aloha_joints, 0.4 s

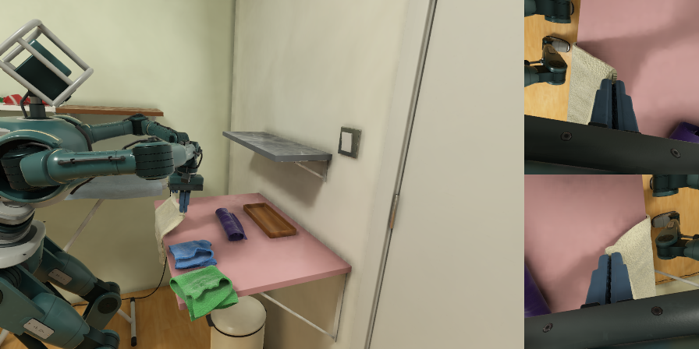R joints 100 30 -100 99 103 -86 -23, 435 -101 93, -10 0 -100, -100 0 10, 2. L joints 100 32 -99 100 102 -87 -24, 437 111 94, -9 0 -100, 100 -1 -9, 3. Torso joints 329. Base. Camera 269 -1091 490, 41 88 -26, 91 -41 7
[1.738, 0.564, -1.731, 1.745, 1.785, -1.511, -0.419, 0.02, 1.747, 0.531, -1.745, 1.733, 1.796, -1.504, -0.399, 0.02, 0.329, 0.000, 0.000, 0.000]

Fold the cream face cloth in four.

[1.705, 0.463, -1.752, 1.471, 1.787, -1.514, -0.593, 0.01, 1.700, 0.437, -1.750, 1.461, 1.784, -1.517, -0.575, 0.01, 0.329, 0.000, 0.000, 0.000]
